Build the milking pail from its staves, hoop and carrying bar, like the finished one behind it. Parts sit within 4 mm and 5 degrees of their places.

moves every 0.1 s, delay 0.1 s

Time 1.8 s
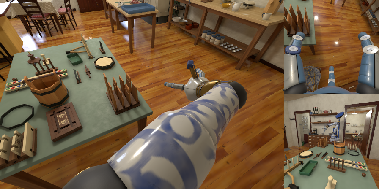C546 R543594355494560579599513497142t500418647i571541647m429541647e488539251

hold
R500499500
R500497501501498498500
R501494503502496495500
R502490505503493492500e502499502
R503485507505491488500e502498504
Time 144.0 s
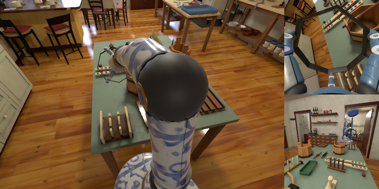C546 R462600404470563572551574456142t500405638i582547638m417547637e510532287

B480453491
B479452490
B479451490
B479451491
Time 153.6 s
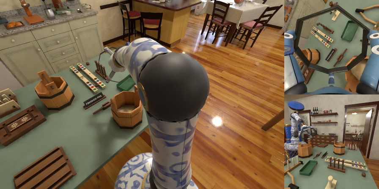C546 R462600404470562572550575457142t500405638i583547638m417547637e507532286

hold
hold
hold
hold
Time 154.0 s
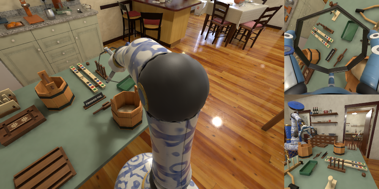C546 R462600404470562572550575457142t500405638i583547638m417547637e507532287

R504505492498500499500t501538511i466474511m534475512
R508510484494501498500
R511512479486501496500
R511513479480502493500
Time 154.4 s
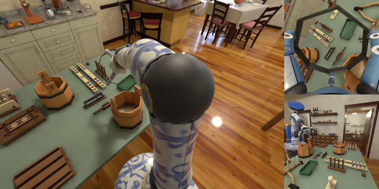C546 R464603399472567568552571452142t500405638i583547638m417547637e509532286

R511514479476502490500
R510514479475501489500
R510514479474500490500
R510515479474499490500
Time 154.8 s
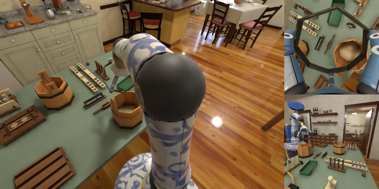C546 R469610389483589541558543431142t500405638i583547638m417547637e502533289

R509516479475498490500
R509517480477498490500
R508518483483499492500
R507517486489499495500
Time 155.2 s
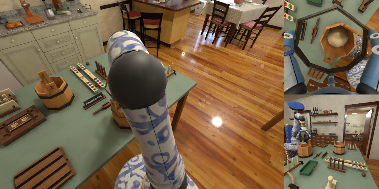C546 R474618380497600509563509423142t500405638i583547638m417547637e492537297

R504510491
hold
R500500499
hold
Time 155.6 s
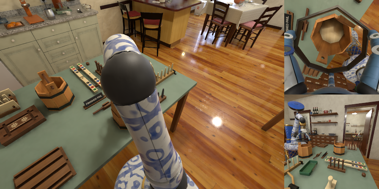C546 R475622377500600502564502423142t500405638i583547638m417547637e491538298

hold
R500502500
R500504500
R500505500
R501504499
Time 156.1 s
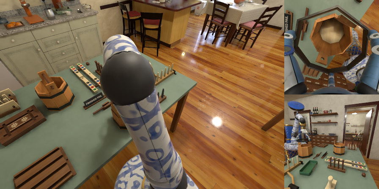C546 R475623377500600502564502423142t500405638i583547638m417547637e490538298

R501503499
R500503500
R500504500
R500505500
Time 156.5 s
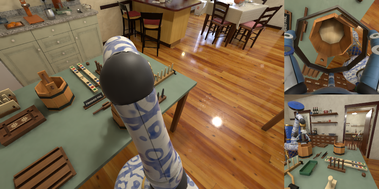C546 R475625376500600502564502423142t500405638i583547638m417547637e490538299

R500505500t501539511i467474511m533475512
R500503500
R501501500
hold
